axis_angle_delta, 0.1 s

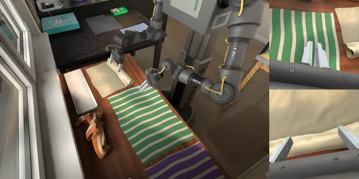R 479 -221 873, 35 1 -94, 6 -100 1, 110. L 452 104 918, 64 -19 -74, -28 -96 0, 9. Camera 783 602 1606, -32 -57 -76, -86 51 -1

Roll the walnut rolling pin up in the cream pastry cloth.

right position: -1.1 -0.1 -0.1; rotation: -0.09 0.01 -1.00 0.3
left position: -1.7 -3.3 -1.4; rotation: 0.08 0.14 -0.99 3.0; gripper: 1.0
